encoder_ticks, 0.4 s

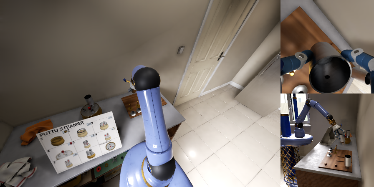R joints 4 29 -10 99 15 17 48, 665 -124 219, 57 -12 -81, 21 -94 28, 50, tips 0 -33 146, 29 16 146, -28 16 146. Torso joints 595. Base. Camera 15 116 785, 66 -31 -68, -42 -91 0
2095,2378,1937,3177,2223,2239,2595,50,0,-33,146,29,16,146,-28,16,146,595,0,0,2048

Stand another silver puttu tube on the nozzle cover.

1994,2353,1941,3158,2196,2306,2624,36,0,-14,139,5,3,136,-4,1,134,595,0,0,2048
